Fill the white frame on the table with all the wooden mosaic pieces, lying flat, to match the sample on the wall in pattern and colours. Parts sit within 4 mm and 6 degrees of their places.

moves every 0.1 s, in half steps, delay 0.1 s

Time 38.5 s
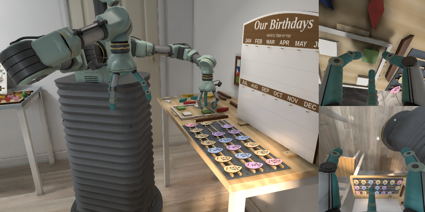C518 R468554435500600500528500596142t500418647i571541647m429541647e416518393 L563606563501600496585497447056t500536646i531482647m469482647e533535629

Lt500533503i530483502m472484502
Lt500535499i530483499m466481498
Lt500526497i524486496m476486496
Lt500515497
Lt500509498
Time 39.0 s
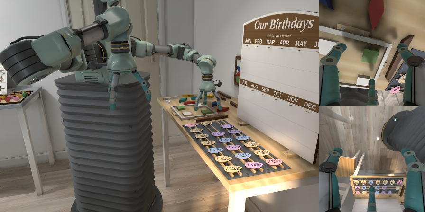C518 R468554435500600500528500596142t500418647i571541647m429541647e416518393 L563606563501600496585497447139t500577648i567461648m432461648e533535629

hold
Lt500498500i498501500m502501500
L497490503t500487500i491505500m509505500
L494482508i490506500m510506500
L487470520500502500500t500490499i491505499m509505499
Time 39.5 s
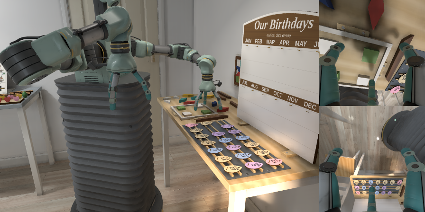C518 R468554435500600500528500596142t500418647i571541647m429541647e416518393 L563606564501600496585497447134t500575647i565462647m435462647e533535629

L476464535502506499500t500493499i491505499m509505499
L468466548502510499500t500494500i490506500m509506500
L462474558502512499500t500494500i489506500m510506500
L459482563500514500500t500494500i489506500m511506500
L457490563500516500500t500493500i490506500m510506500
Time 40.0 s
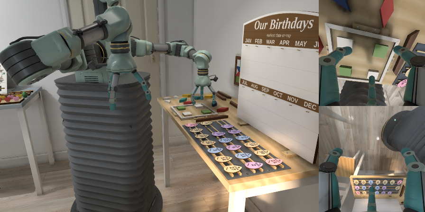C518 R468554435500600500528500596142t500418647i571541647m429541647e416518393 L557600572501600497581497442104t500563647i550471647m449471647e529531637

L457494563500516500500t500492500i490506500m510506500
L457496563502516499500t500492500i489506496m510506496
L458498565502518501500t500491500i490506493m510506493
L458498565502518501500t500491500i489506488m511506489
L457498563500520500500t500491499i490506489m511506489
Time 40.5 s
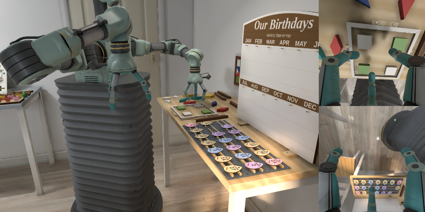C518 R468554435500600500528500596142t500418647i571541647m429541647e416518393 L548599586501600498574498432071t500551647i534480642m465480642e520529649

L457498563500520500500t500488493i497502494m504502494
L455498564500520500500t500488490i497502497m503502496
L455498564502520501500t500487488m502501499
L457498563502520499500t500491495m501501499
L457498563502520499500t500501502i498501499m502501499
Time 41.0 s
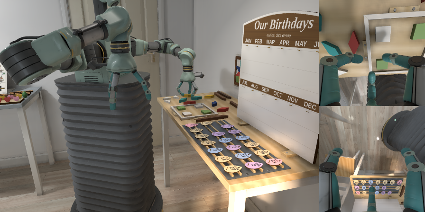C518 R468554435500600500528500596142t500418647i571541647m429541647e416518393 L539599599501600498563498422047t500533636i526485633m474485633e507528661

L457498563500520500500t500503502i499500500m501500500
L458498565501520502500t500499496
L457498563501520502500t500496496
L457498563502520499500t500499498i499501499m501501499
L457498563502520499500t500500499i500501500m500501500
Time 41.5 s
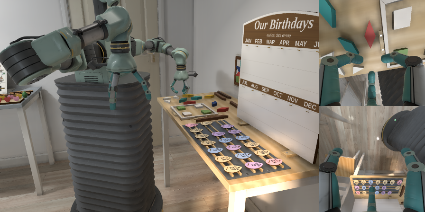C518 R468554435500600500528500596142t500418647i571541647m429541647e417518393 L530599613500600498550498414044t500531634i525485633m475485633e492526670

L457500563502520499500i499501499m501501499
L457502563502520499500
L455504564500518500500
L457506563500518500500
L457510563501518502500e426492518
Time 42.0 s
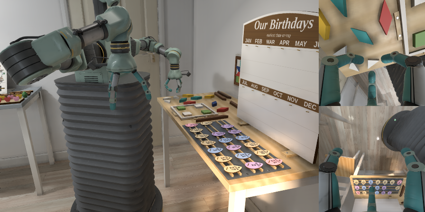C518 R468554435500600500528500596142t500418647i571541647m429541647e417518393 L521600627501600499537499407043t500531633i525486632m475486632e476524677

L459516561502516501500e433496514
L460520560502516499500
L462526558502514499500
L461532556500514500500
L466540549500510500500
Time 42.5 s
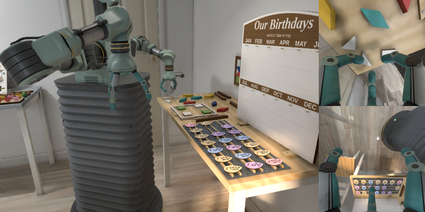C518 R468554435500600500528500596142t500418647i571541647m429541647e417518393 L512604640500600500525500403043t500531633i525486632m475486632e460522680

L470548541500508500500
L481546528
L488538516
L493522506e502510501
hold
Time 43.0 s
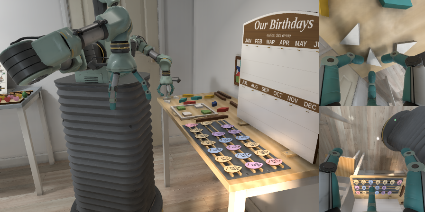C518 R468554435500600500528500596142t500418647i571541647m429541647e417518393 L507614647500600500521500402043t500531633i525486632m475486632e455521680

hold
hold
hold
L502510499
L501520498t500496500i497502501m503502501
L501520498502498499500
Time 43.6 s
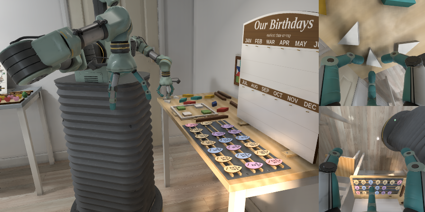C518 R468554435500600500528500596142t500418647i571541647m429541647e417518393 L507615647500600500521500402043t500531633i525486632m475486632e455522680

Li497502501m504502501
Lt500495500i496502500m504502500
Lt500495500i496502500m504502500
Li495502500m504503500
Lt500496500i496502500m504503500
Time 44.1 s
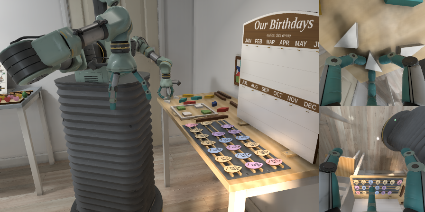C518 R468554435500600500528500596142t500418647i571541647m429541647e417518393 L508618646500600501522501402031t500525633i520489633m480489633e457523680

Lt500496500i496503500m504503500
Lt500496500i496503500m505502500
Lt500500499i499501499m502500499
Lt500500498i498501498m502501498
L498490501
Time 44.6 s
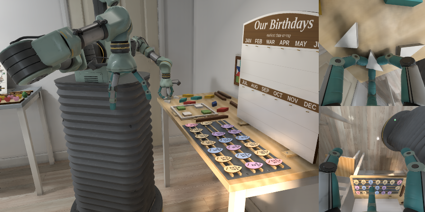C518 R468554435500600500528500596142t500418647i571541647m429541647e417518393 L508617646500600501522501402023t500521634i516491633m484491634e457523680

L499478498
L503460489i499500499m501501499
L510446475
L523442446
L536448418
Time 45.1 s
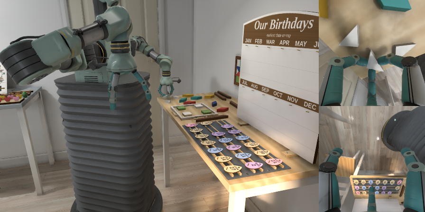C518 R468554435500600500528500596142t500418647i571541647m429541647e417518393 L509612645500600501522500402023t500522632i516490632m485491632e456522680

L546464394
L551478384
L552490380
L552494380
L552496378
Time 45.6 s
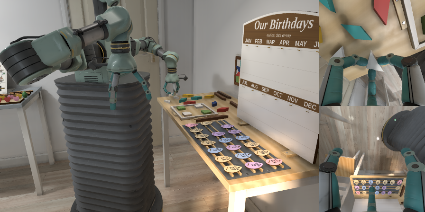C518 R468554435500600500528500596142t500418647i571541647m429541647e417518393 L518605624500600501522501402023t500522632i516490632m485491632e477525676

L552496378498500499500e638514429
L552498378i500502500m500501500
L554498380
L552498380
L554496380
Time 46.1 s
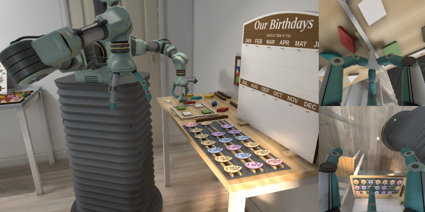C518 R468554435500600500528500596142t500418647i571541647m429541647e417518393 L530605598500600500522500402023t500522632i516491632m484491632e507528661

L552496380
L552498380
L551506383
L548514387
L538530411
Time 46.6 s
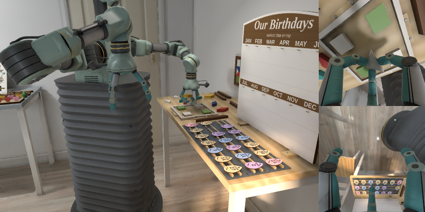C518 R468554435500600500528500596142t500418647i571541647m429541647e416518393 L543605572500600500522500402024t500522632i517491632m484491632e528531639

L526542437
L514542467
L505532488
L500518500
hold
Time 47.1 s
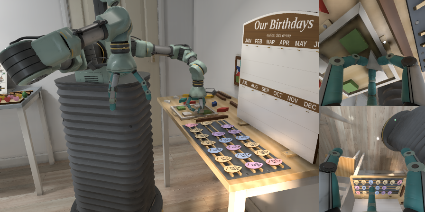C518 R468554435500600500528500596142t500418647i571541647m429541647e416518393 L549613558500600500522500402024t500522632i517491632m484491632e534537625

L499502502500498500500
L498498501
hold
hold
L497498503
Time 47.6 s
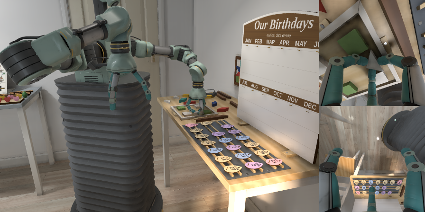C518 R468554435500600500528500596142t500418647i571541647m429541647e416518393 L549614558500600500523500403024t500522632i517491632m484491632e534538625

L497500505502500499500
L498504507t500499500i498500499m501501499
L497504505
L497502503502500499500
hold
hold
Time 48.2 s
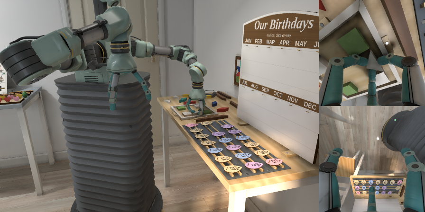C518 R468554435500600500528500596142t500418647i571541647m429541647e416518393 L548615559500600501523501403024t500522632i516491632m484491632e534538625

hold
Li499501500
Lt500501500i500501500m501500500
Lt500502500i501499500m499499500
Lt500503500i503498500m497498500
